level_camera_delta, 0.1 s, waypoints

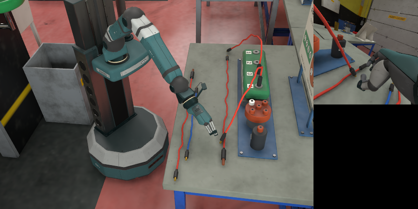R 153 972 896, 46 88 -17, 20 -28 -94, 17, tips 17 24 106, 17 70 108, 6 43 74. Base. Camera 1029, -5 67 74, 100 8 0

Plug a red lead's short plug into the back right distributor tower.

R533525497497502487499t500500500i499500500m500500499
